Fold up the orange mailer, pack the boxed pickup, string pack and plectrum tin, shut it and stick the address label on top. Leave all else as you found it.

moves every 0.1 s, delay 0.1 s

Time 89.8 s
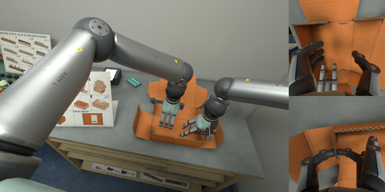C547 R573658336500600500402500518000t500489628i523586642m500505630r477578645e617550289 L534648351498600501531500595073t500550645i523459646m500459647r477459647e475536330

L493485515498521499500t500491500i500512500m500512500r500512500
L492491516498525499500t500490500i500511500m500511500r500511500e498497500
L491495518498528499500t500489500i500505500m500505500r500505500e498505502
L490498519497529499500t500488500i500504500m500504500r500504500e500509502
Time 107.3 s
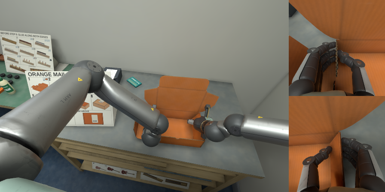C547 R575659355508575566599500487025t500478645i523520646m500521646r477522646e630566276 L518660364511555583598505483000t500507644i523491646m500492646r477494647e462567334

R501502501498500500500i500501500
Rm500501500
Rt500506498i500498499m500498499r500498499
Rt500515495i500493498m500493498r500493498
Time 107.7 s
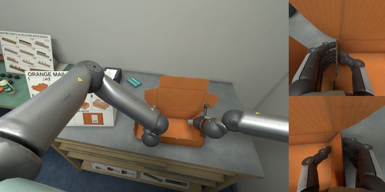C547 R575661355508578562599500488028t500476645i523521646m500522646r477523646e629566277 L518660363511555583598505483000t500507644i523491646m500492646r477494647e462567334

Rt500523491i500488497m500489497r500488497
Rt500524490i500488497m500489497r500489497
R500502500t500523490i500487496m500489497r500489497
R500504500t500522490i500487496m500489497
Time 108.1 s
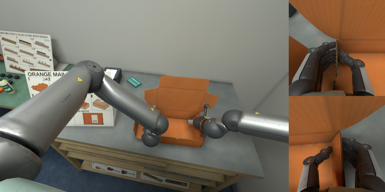C547 R575661355508578562599500487019t500481643i523518645m500518645r477518645e629566277 L518660363511555583598505483000t500507644i523491646m500492646r477494647e462567334

R500506500t500522490m500489497r500490497
R499507500m500489497
R498508500r500491498
hold
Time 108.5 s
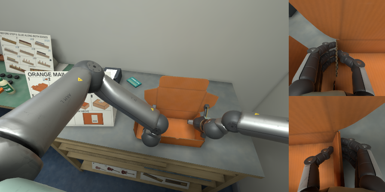C547 R576662356509577563599499487014t500484643i523516645m500516645r477516644e629567278 L518660364511555583598505483000t500507644i523491646m500492646r477494647e462567334

hold
hold
hold
R499499499502498502500t500515493i500490497m500492497r500492498
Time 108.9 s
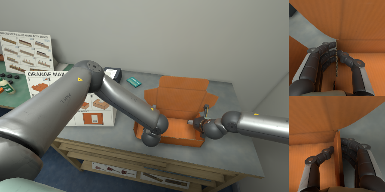C547 R576662356509577563599499487012t500486643i523515645m500516645r477516644e629567278 L518660364511555583598505483000t500507644i523491646m500492646r477494647e462567334

R499495499505496504500t500513494i500491498m500493498r500493498
R499496499508497503500t500512495i500492498r500494499
R499499499509498501500t500511495m500494498r500495499
R499502499509499499500t500510496
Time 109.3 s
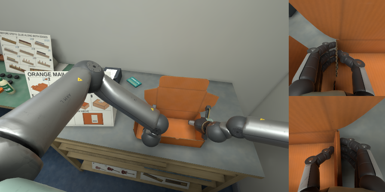C547 R576661355505574567599503490013t500486643i523516646m500516645r477516645e631567274 L518660363511555583598505483000t500507644i523491646m500492646r477494647e462567334

R499505499508500499500t500511496i500490497m500491498r500492498
R499509499507499499500
R500512498505499498500t500510496
R501515497504499496500t500509496r500491497
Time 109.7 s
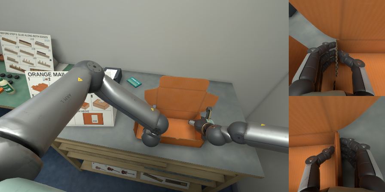C547 R576660356505570571599505488011t500487643i523515646m500516646r477517646e632568273 L518660364511555583598505483000t500507644i523491646m500492646r477494647e462567334

R501518497
R501520496503497493500t500510496i500494498m500494498r500493498
R502522495502497492500
R502523495t500507497
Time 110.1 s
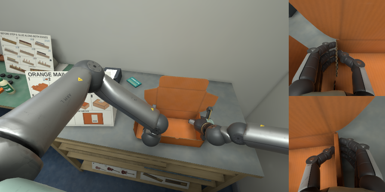C547 R576660357506569572599507485008t500490642i523514646m500515646r477517646e632569273 L518660364511555583598505483000t500507644i523491646m500492646r477494647e462567335

hold
hold
R501521495
R501516495500495495500
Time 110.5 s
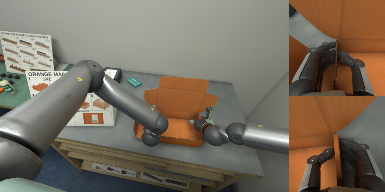C547 R576661357508568572599505484005t500492641i523514646m500515645r477516645e632570274 L518660364511555583598505483000t500507644i523491646m500492646r477494647e463567335

R501510496498496495500
R500505497498496497500t500507497i500493498m500493498r500493498
R499498499500498500500r500494499
Ri500492498
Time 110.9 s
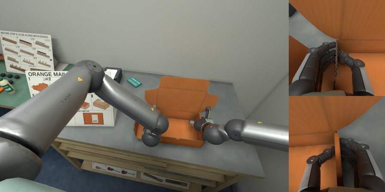C547 R577661355509572569599500486005t500491642i523513646m500514645r477514645e632569274 L518660363512555583598505483000t500507644i523491646m500493646r477494647e463567334

R499498499t500509496
R499498500501499500500
Rt500510496
hold
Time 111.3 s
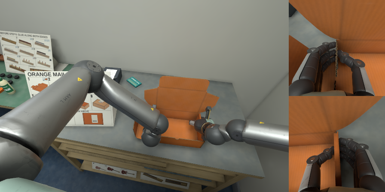C547 R577660355509572569599500487005t500490642i523513646m500513645r477513646e632568273 L518660363511555583598505483000t500507644i523491646m500492646r477494647e462567334

hold
hold
R499502500502500500500t500517491i500488496m500490497r500491497 Lt500488494i500508497m500508497r500507497
R500504500504500499500t500519489i500486495m500489496r500489496 Lt500499500i500501500m500501500r500501500
R500503500504500499500m500488496 Lt500501500i500499500m500499500r500499500
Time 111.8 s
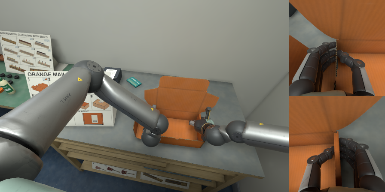C547 R576661355509570571599501487004t500491642i523513646m500513646r477513646e632569273 L518660363511555583598505483000t500507644i523490646m500492646r477494647e462567334

Rt500520489i500486494r500489496
L498510499t500501499i500500499m500500499r500499499
Li500500499m500500499
Lt500505500i500496500m500496500r500495500
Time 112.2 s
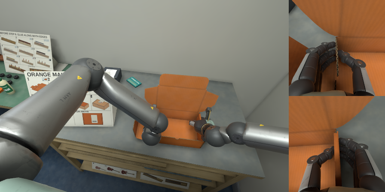C547 R576661354509570571599500487004t500491642i523512646m500512646r477512646e632569272 L518661363511558580598505483001t500509644i523488646m500490647r477492647e462565334

Lt500510500i500491500m500491500r500490500
Lt500513501i500488500m500488500r500488500
Lt500514501i500488500m500488500r500487500
Lt500513501i500489500m500489500r500488500
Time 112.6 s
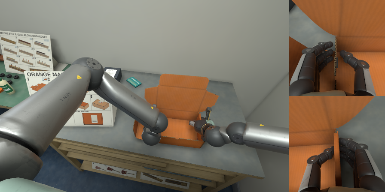C547 R576661354509570571599500487004t500491642i523512646m500512646r477512646e632569272 L518661363511559580598505483020t500519644i523479646m500481646r477482647e462565334

Li500494500
Li500498500r500493500
Lr500495500
Lr500496500
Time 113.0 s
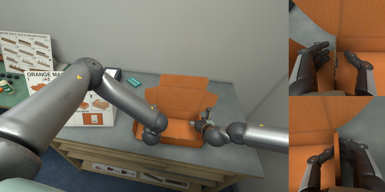C547 R576661354509570571599500487004t500491642i523512646m500512646r477512646e632569272 L518661363511559580598505483039t500529645i523472646m500472646r477473646e462565334

hold
L497506499t500501499i500499500m500499500r500496500
L496496494499499499500t500503500i500497500m500497500r500494501
L495483489492498499500r500496501
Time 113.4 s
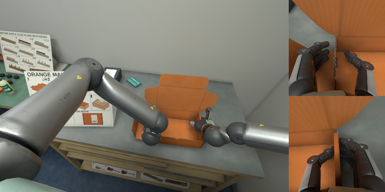C547 R576661354509570571599500487004t500491642i523512646m500512646r477512646e632569272 L518661362511560580598505483040t500530645i523472646m500472646r477470646e462565333

L494473488488498499500r500499500
L495469486483498499500r500502500
L494466486478500498500
L493463485474503496500
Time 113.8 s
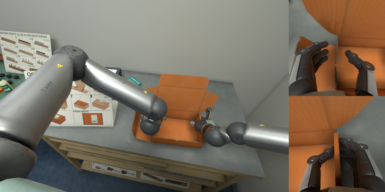C547 R576661354509570571599500487004t500491642i523512646m500512646r477512646e632569271 L516649355511576564599498485045t500532645i523469646m500469646r477468647e453557335

L492461485471505495500
L492461486470506495500
L496474490480504496500
L499491496
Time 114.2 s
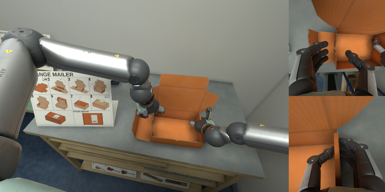C547 R577661354509570571599500487004t500491642i523512646m500512646r477512646e632569271 L513634349521594529597484482045t500532645i523469646m500469646r477469647e431544333

hold
hold
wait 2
L500500500
hold
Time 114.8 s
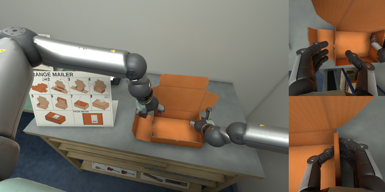C547 R576661354509570571599500487004t500491642i523512646m500512646r477512646e632569271 L513633348521594526597483482045t500532645i523469646m500469646r477469647e428544332

hold
R500501500
R501499499
R509498498
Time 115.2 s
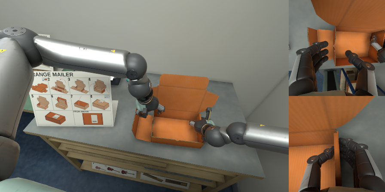C547 R576661354509570571599500487004t500491642i523512646m500512646r477512646e632569271 L513633349521594526597483482045t500532645i523469646m500469646r477469647e428544332

R518499497
R522500496
R524500496
R524500496
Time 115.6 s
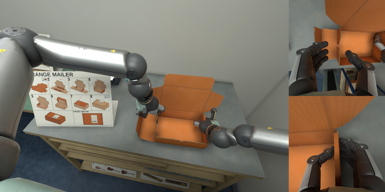C547 R583660353509569571599500487004t500491642i523512646m500512646r477512646e635567267 L513633348521594526597483482045t500532645i523469646m500469646r477469647e428543332

R522501496 L500500500
R513503498
R504504499
R501504499
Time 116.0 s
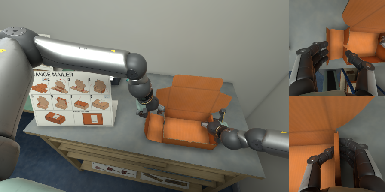C547 R591660352509569572599500487004t500491642i523512646m500512646r477512646e638565262 L514633349521594526597483482045t500532645i523469646m500469646r477469647e428544332

hold
hold
hold
L484508506492502490500e462507489
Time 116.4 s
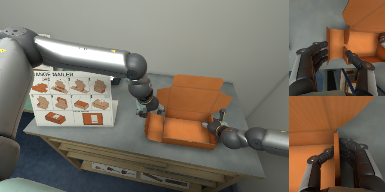C547 R591661352509570571599500487004t500491643i523512646m500512646r477512646e639565262 L514633349521594526597483482045t500532645i523469646m500469646r477469647e428544332

L469516514484504479500e425520474
L460519519482504474500e425530467
Ri500485494r500491497 L461520518483504475500
R500503499 L473521515487504478500
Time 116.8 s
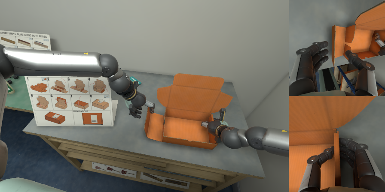C547 R591660352510570571599500486004t500491643i523513646m500512646r477512646e639565263 L504639353544589507589457484045t500532645i523469646m500469646r477469647e405551324

L485525510491503482500
L499528504495501489500
L506530499498500494500
L506518498500500497500
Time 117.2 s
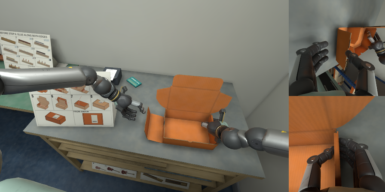C547 R591661352509570571599500487004t500491643i523512646m500512646r477512646e639565262 L497650358566575492574434488045t500532645i523469646m500469646r477469647e398562318

hold
L501499499
hold
hold
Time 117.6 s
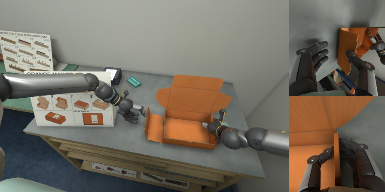C547 R591661352509570571599500487004t500491643i523512646m500512646r477512646e639565262 L498655358568573492572432488045t500532645i523469646m500469646r477469647e399565318

L500500499
hold
L501499499
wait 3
L512511497500500501500
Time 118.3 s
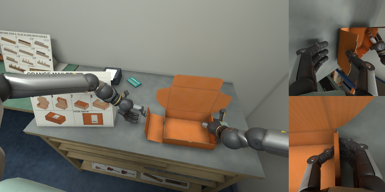C547 R591661352509570571599500487004t500491643i523512646m500512646r477512646e639565262 L499655357568573492572432488045t500532645i523469646m500469646r477469647e399565318

L524521495500499501500
L530517494500499501500
L531507494
L532503493t500502500
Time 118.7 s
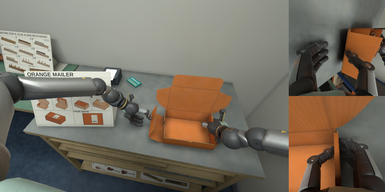C547 R592661352509570571599500487004t500491642i523512646m500513646r477512646e639565262 L506661356567574493573433489044t500531645i523469646m500469646r477469647e405569321

L531501494500500500500t500504501
L521495497499500494500
L510490498499500489500
L503486499501500487500t500502500
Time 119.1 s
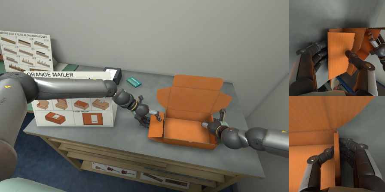C547 R591661352509570571599500487004t500491642i523512646m500512646r477512646e638565262 L518661354570571492570430489045t500532645i523469646m500469646r477469647e411572324

L504483500504500489500t500502500
L509485500508500496500
L514486500512499503500e504490505
L517488498513498508500t500497500m500501500r500502500
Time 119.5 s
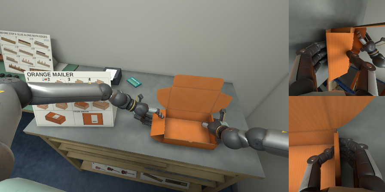C547 R592661352509570571599500487004t500491642i523513646m500513646r477512646e639565262 L521655354579561495560422485049t500535645i523467647m500468647r477469647e407574321

L516492497513498511500t500493499i500504499m500503499r500504499
L515495497514497512500t500490498i500506499m500505499r500505499
L513498497515496512500t500491498
L512499498515496512500t500496499m500503500
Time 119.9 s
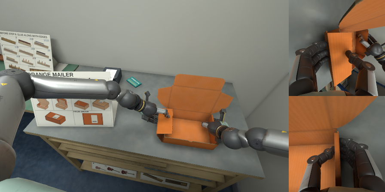C547 R592661352509570571599500487004t500491642i523513647m500513646r477512646e639565262 L528651354569572511572436473043t500531645i523468646m500470646r477472646e412569325

Ri500484493m500489496r500490496 L512501498515495511500t500498500i500504500m500503500r500502500
L511502499514494511500t500500501
L509504499514493511500t500501501
L508506499514493511500i500501500m500501500
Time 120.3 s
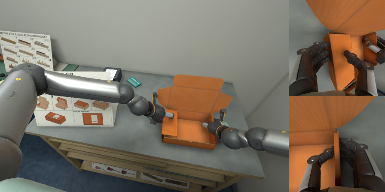C547 R592661352510570571599500487004t500491642i523513647m500513646r477512646e639565263 L533652354554578532583456467037t500528644i523471646m500472646r477473646e422567330

L506508500514493511500t500501500
L505508501515492510500t500501500i500499500m500499500r500500501
L505509501515491509500
L504510501514491509500t500501500
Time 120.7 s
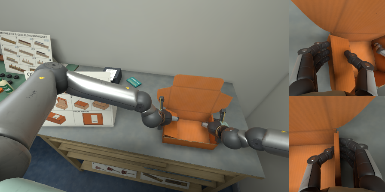C547 R592661352510570571599500486004t500491642i523513647m500513646r477512646e638565263 L535654355538575554592476469038t500529644i523472646m500473646r477473646e437569333

L503510501514491508500t500499500i500501500m500502500r500504499
L500509502509493507500t500494499i500504500m500505500r500507498
L497508504502495505500t500493499
L495507506499495504500t500493499i500505500m500505500r500507499
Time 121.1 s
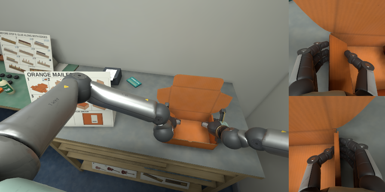C547 R592661352509570571599500487004t500491642i523513647m500513646r477512646e638565263 L536657356522568570597492477039t500529644i523472646m500472646r477473646e452578331

L493507506499495504500t500493498i500505499m500506499r500506499
L493507505499496505500t500492498i500505499m500505499r500506499
L493506505499496504500t500491498i500505499m500505499
L494504504t500490498r500504500
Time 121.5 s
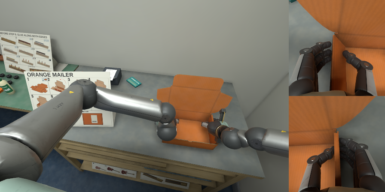C547 R591661352509570571599500487004t500491643i523513647m500513646r477512646e638565263 L534660358514570570598498483027t500524643i523478646m500479646r477480645e455583329

L494503503500499502500t500490498i500504500m500504500r500504500
Lt500489497i500504499m500504499r500505499
hold
Lt500493499i500501500m500501500r500502500
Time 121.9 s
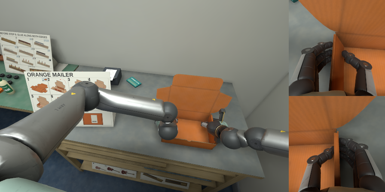C547 R591661352509570571599500487004t500491643i523513647m500512646r477512646e638565263 L533661359511570570599500485022t500521643i523482645m500482645r477482645e456584329

R500503498502499499500 Lt500496500i500498501m500499501r500500501
L497504503497500501500t500499500i500497501m500498501r500499501
L497508506493500502500m500498501
L497509506492500502500t500494499i500501500m500502500r500503499
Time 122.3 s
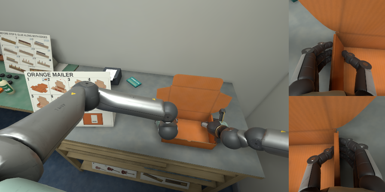C547 R591661352509570571599500487004t500491643i523513647m500512646r477512646e638565263 L533661359511571569599500484022t500522644i523481646m500481646r477481646e456584329

Lt500484495i500507498m500507498r500507498
L496504502t500481493i500508497m500508497r500508497
L496506501t500481493i500509498m500509497r500510497
L497507501500500500500t500482493i500508498m500509497r500510497
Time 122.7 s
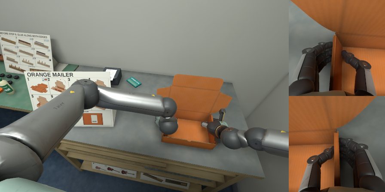C547 R591661352509570571599500487004t500491643i523513647m500512646r477512646e638565263 L533663360510576564599500484018t500519643i523483645m500483645r477483645e456582330

L497508500t500483493i500508498m500509498r500510497
L497509500t500483493i500509498m500509498r500511497
Lt500483493m500510498r500511497
Lt500482491i500509497m500510497
